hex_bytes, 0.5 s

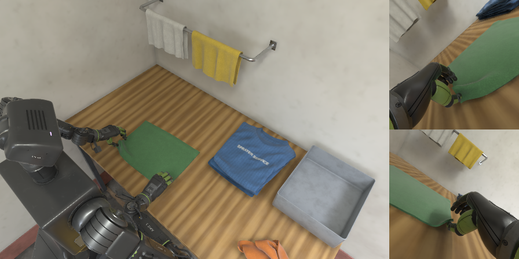R -146 1078 601, 32 78 54, 47 -62 63, 31, tips 15 24 124, 21 70 125, 4 70 125, -13 71 121, -27 72 110. L -383 1084 837, 23 95 19, -72 30 -63, 35, tips 15 -22 124, 21 -72 125, 4 -72 126, -12 -72 121, -27 -75 110. Base. Camera 1924, 0 76 65, 100 0 0

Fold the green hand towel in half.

8407C45D3B3D75F83E8857FE7BE80080183E80080083C80180083C8017FF83D80182E8995DF6927E27908657FF8218008017C08018007DB8008007D28018007DC801800800800
